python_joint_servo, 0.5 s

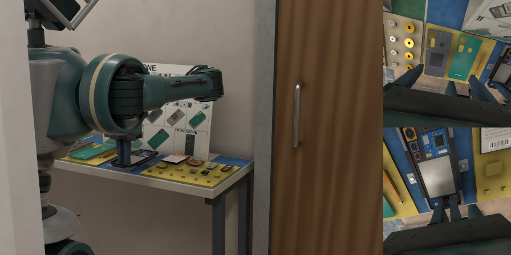R joints 87 12 -100 102 -95 80 -90, 373 22 27, 0 0 -100, 1 -100 0, 13. L joints 98 59 -96 111 -86 89 -128, 426 261 118, 0 0 -100, 1 -100 0, 110. Torso joints 394. Base. Camera -867 -924 527, 84 48 -25, 49 -87 -1
right.servo_j([1.513, 0.209, -1.745, 1.778, -1.664, 1.400, -1.565])
right.gripper.move(0.013)
left.servo_j([1.706, 1.031, -1.681, 1.945, -1.509, 1.550, -2.226])
left.gripper.move(0.110)
torso.move(0.394)
base.move(0.000, 0.000, 0.000)

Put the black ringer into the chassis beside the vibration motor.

right.servo_j([1.525, 0.211, -1.734, 1.784, -1.650, 1.411, -1.564])
